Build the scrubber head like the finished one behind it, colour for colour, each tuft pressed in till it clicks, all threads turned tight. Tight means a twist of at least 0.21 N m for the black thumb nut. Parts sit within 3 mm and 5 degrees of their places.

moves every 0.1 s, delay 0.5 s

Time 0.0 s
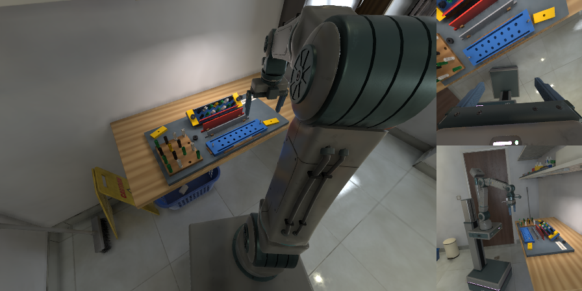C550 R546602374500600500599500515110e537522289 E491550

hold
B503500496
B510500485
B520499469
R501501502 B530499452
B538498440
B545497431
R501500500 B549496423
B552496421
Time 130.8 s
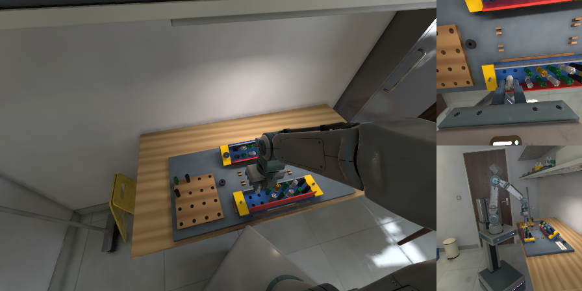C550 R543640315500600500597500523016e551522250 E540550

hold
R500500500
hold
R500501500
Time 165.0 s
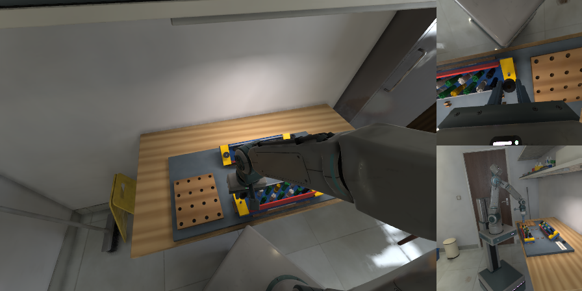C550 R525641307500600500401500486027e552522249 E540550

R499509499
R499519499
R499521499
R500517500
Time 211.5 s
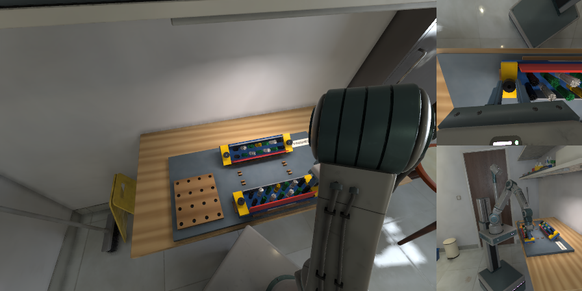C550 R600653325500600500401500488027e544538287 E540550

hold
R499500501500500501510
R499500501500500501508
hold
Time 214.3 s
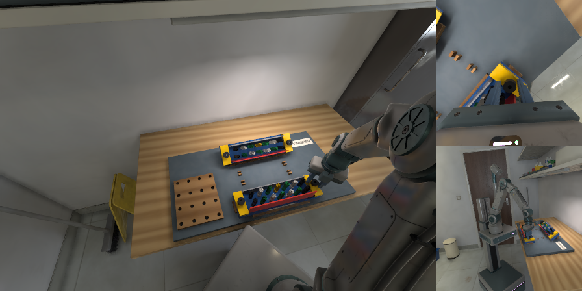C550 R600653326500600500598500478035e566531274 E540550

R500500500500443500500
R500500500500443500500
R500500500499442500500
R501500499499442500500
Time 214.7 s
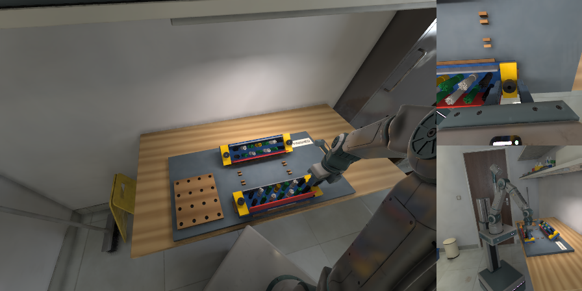C550 R600653325500600500584500554035e571530272 E540550

R501500500500443500500
R500500500500443500500e509501495
R500500500500443500500
R500500500500447500500
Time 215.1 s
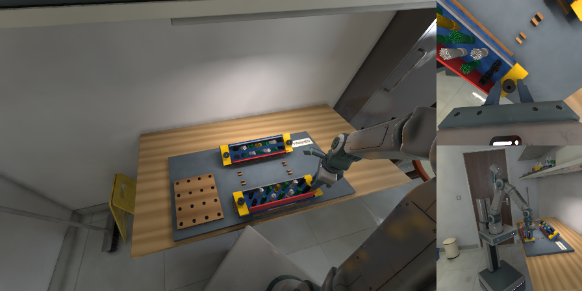C550 R600653325500600500521500598035e576530270 E540550

R501500500500456501500
R500500500500469501500
R500500500500485500500
hold
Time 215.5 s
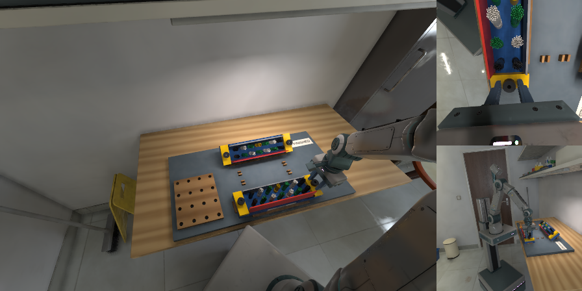C550 R600653326500600500454500589035e580531268 E540550

R500500500500500500500
R500500500500500500465
hold
hold
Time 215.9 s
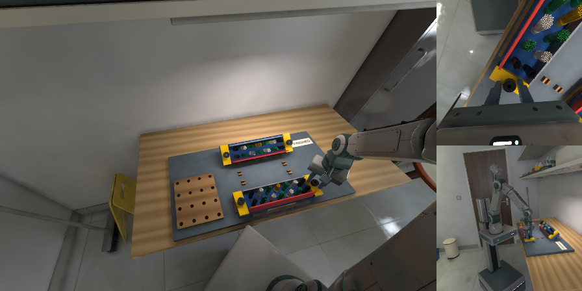C550 R600653325500600500419500559035e583531266 E540550

hold
hold
hold
R500500500500523500500
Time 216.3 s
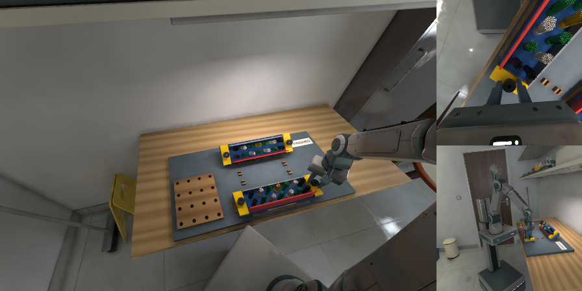C550 R600653325500600500419500559026e583531266 E540550

R500500500500546500500
R500500500500559500500
R499500500500560500500e484498507
R499500500500560500500
R499500500500560500500
R500500500500560500500
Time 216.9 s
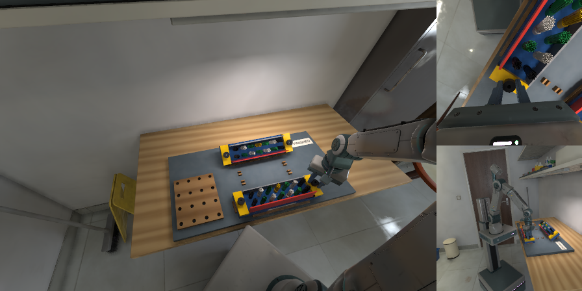C550 R600653326500600500440500580026e581531267 E540550

R500500501500560500500
R500500501500560499500
R500500501500559499500
R500500501500559500500
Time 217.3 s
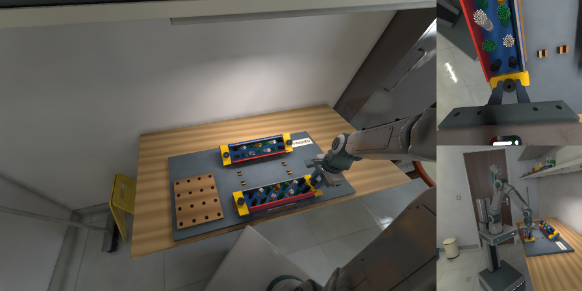C550 R600653325500600500507500600026e576530270 E540550

R500500501500560500500
R500500501500560500500e485501508
R500500501500560500500
R500500501500560500500
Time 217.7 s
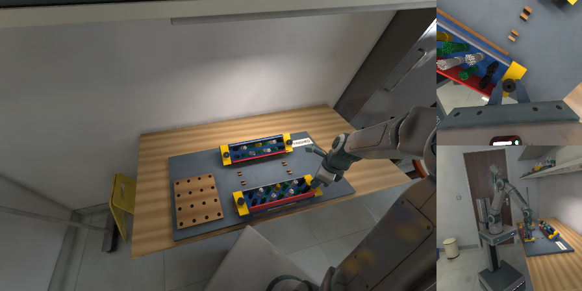C550 R600653325500600500584500554026e572531272 E540550

R500500501500560500500
R500500501500560499500
R500499501500560500500
R500499501500560500500
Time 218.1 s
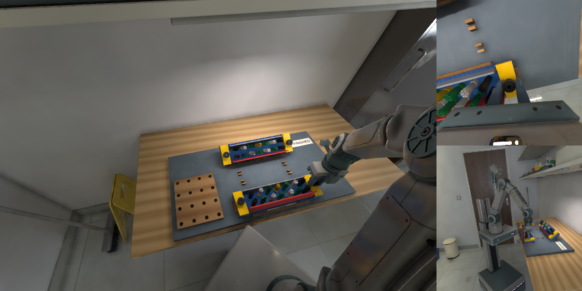C550 R600654325500600500599500485026e566531275 E540550

R500499501500560500500
R500499501500560500500e482504510
R500499501500560500500
R500499501500559499500
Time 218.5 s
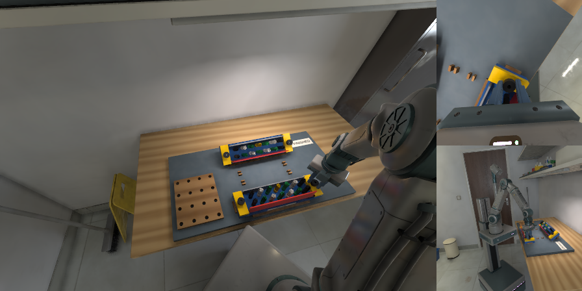C550 R600654325500600500556500417026e561532277 E540550

R500499501500560500500
R500499501500560500500
R500499501500560500500
R500499501500559500500
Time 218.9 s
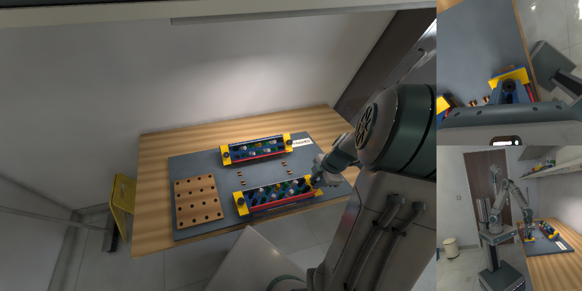C550 R600654325499600500467500406026e555534281 E540550

R499499501500560500500e477513513
R499499501500560500500
R499499501500560500500
R499499501500559501500
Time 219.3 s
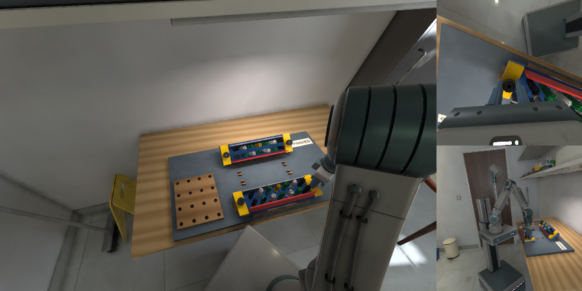C550 R600654325500600500413500451026e548536285 E540550

R499499501500556501510
R499499501500537501509
R500500499500512500500
R501501498500481500500
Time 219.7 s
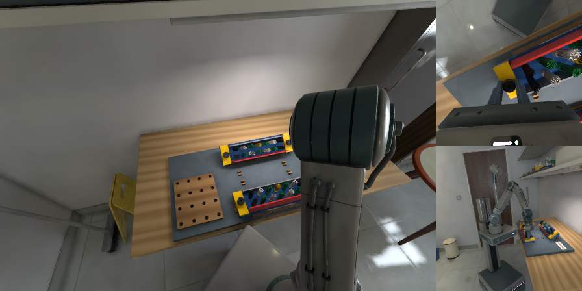C550 R600654325500600500405500531026e539541290 E540550

R500501499500457500500
R500500500500445500500
R500500500500442500500
R500500499500442500500
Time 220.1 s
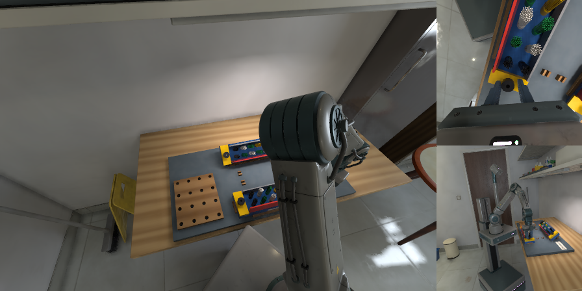C550 R600653326500600500441500581035e534545294 E540550

R501500499500442500500e518489489
R500500499500443500500
R500500500500443500500
R500500500500442500500
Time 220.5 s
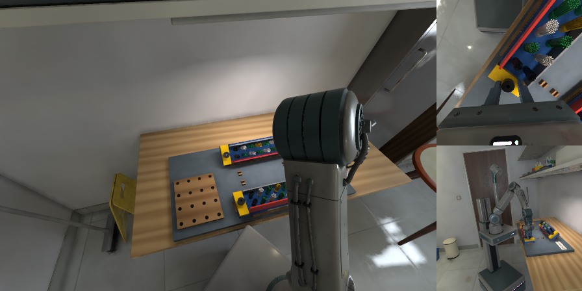C550 R600654326500600500404500527035e541540289 E540550

R501499500500442500500
R500499500500442500500
R500500500500443500500
R500500499500443500500
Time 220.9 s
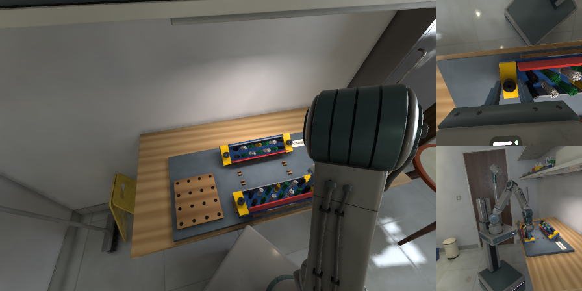C550 R600654325500600500409500459035e549536285 E540550

R500500499500443500500
R500500500500442500500
R500500500500442500500
R501500500500442500500
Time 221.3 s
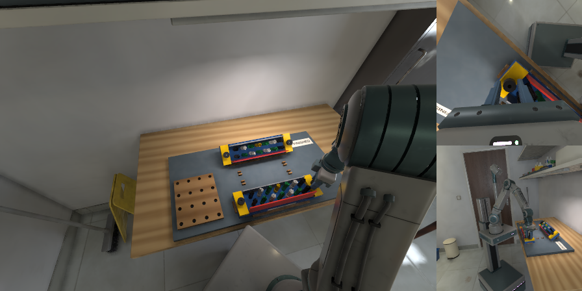C550 R600654326500600500475500403035e556533280 E540550

R501500500500443500500
R500500500500443500500e510499495
R500500500500442500500
R500500499500442500500
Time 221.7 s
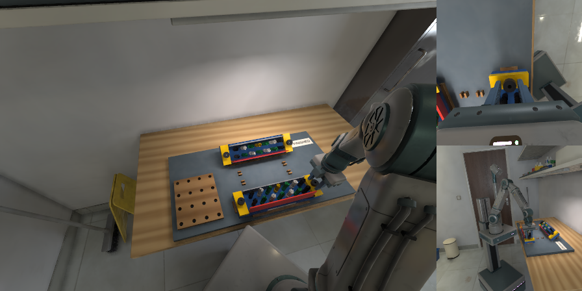C550 R600654325500600500552500415035e562532277 E540550

R500500499499442500500
R500500500499443500500
R500500501500443500500
R501500500500443501500
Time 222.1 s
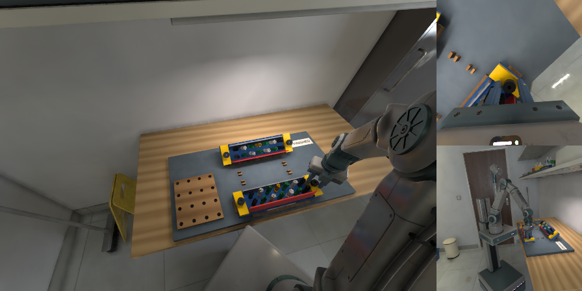C550 R600654326500600500595500467035e567531274 E540550

R501500499500442500500
R500500500500442500500
R499500500500442500500
R500500500500442500500
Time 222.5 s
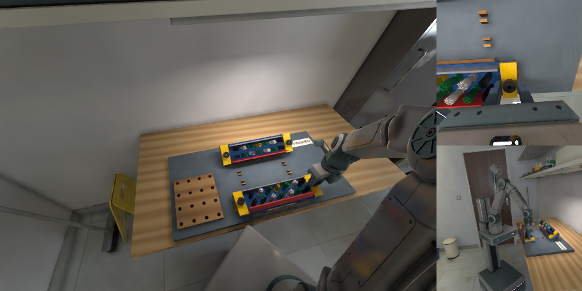C550 R600654326500600500584500554035e572531272 E540550

R500500499500442500500e509500496
R500500499500443500500
R500500500500444500500
R501500500500451500500
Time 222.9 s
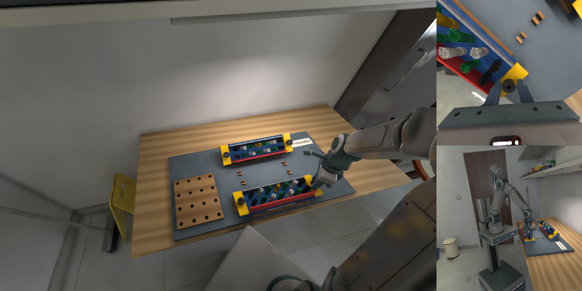C550 R600654326500600500521500598035e577531270 E540550

R501500500500461500500
R500500500500477500500
hold
hold
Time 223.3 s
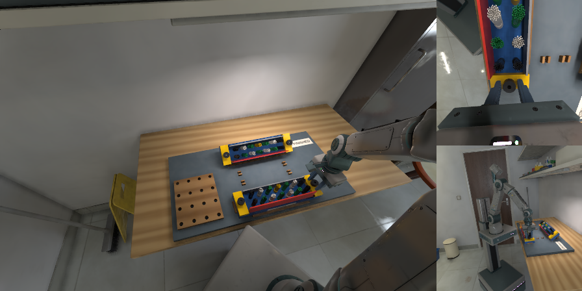C550 R600654325500600500445500584035e581531268 E540550

R500500500500500500465
hold
hold
hold
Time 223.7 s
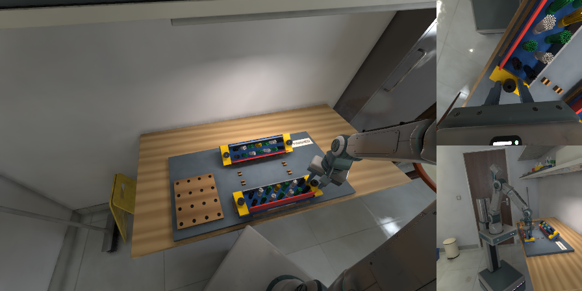C550 R600654326500600501418500558035e583531266 E540550

hold
hold
R500500500500523500500
R500500500500546500500
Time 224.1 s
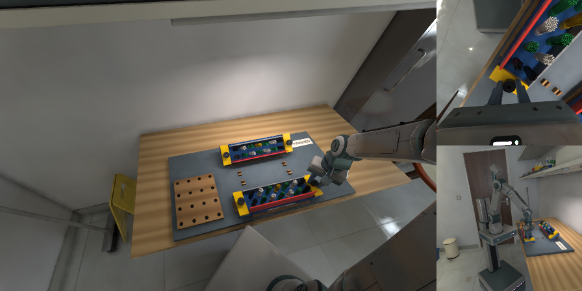C550 R600654326500600501418500558026e583531267 E540550

R500500500500560500500
R500500500500560500500
R500500500500560500500
R500500500500560500500
R500500500500560500500e485500507
R500500501500560500500
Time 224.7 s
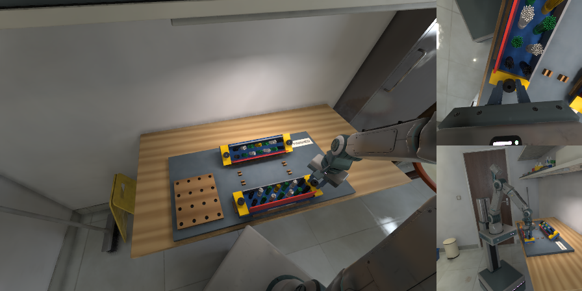C550 R600654325500600500456500590026e580531268 E540550

R500500501500560500500
R500500501500560500500
R500499501500560500500
R500499501500560500500
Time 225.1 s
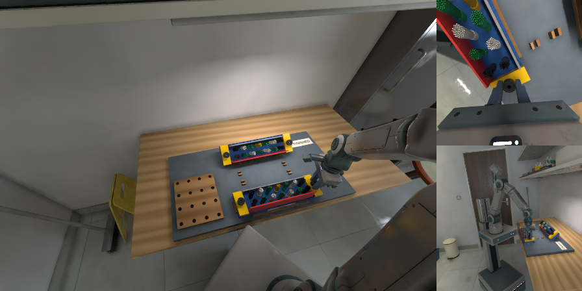C550 R600654325500600500536500593026e575531271 E540550

R500499501500560500500
R500499501500560500500
R500499501500560500500e484502508
R500499501500560500500
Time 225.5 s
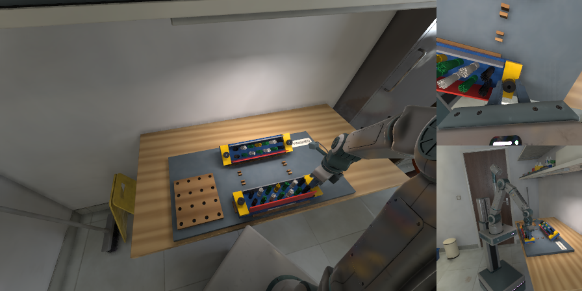C550 R600654325500600500593500536026e571531273 E540550

R500499501500560500500
R500499501500560500500
R500499501500560500500
R500499501500560500500
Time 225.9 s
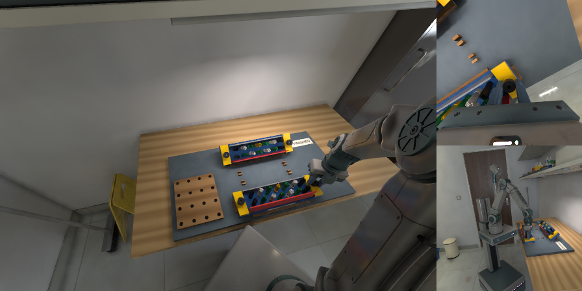C550 R600654325500600500590500456026e566531275 E540550

R500499501500560500500
R500499501500560500500
R500499501500560500500e481506511
R500499501500560500500
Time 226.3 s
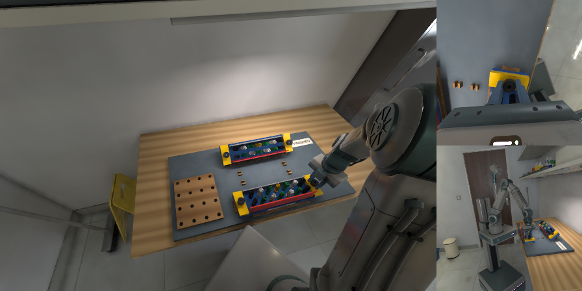C550 R600654325500600500528500404026e560532278 E540550

R500499501500560500500
R500499501500559500500
R499499501500559500500
R499499501499560500500
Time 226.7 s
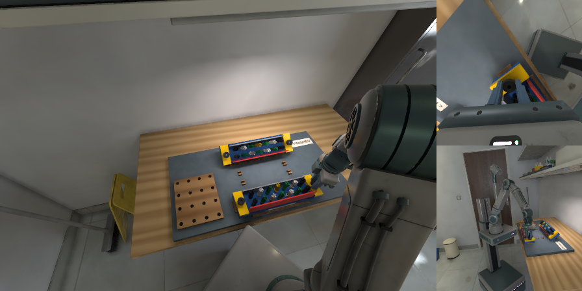C550 R600654325500600500440500420026e554534282 E540550

R499499501500560501500e476515515
R499499501500560501500
R499500501500560501500
R499499501500556501510
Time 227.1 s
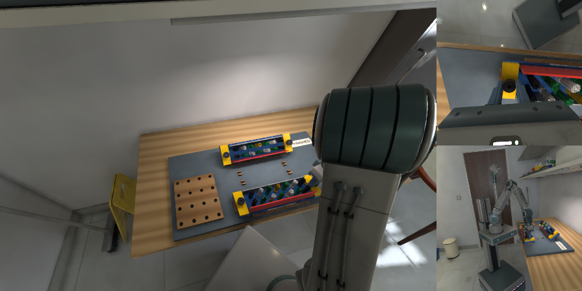C550 R600654325500600500401500489026e546537286 E540550

R499499501500537501509
R499500500
R500501499499503500500
R500501499500497500500
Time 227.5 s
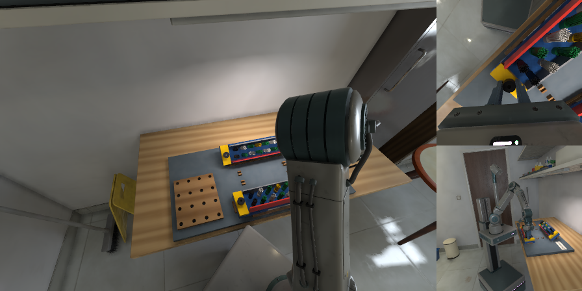C550 R600654325501600500419500558026e537544292 E540550

R500500499500478500500
R500500499500457500500
R501500499500444500500
R501500500500442500500
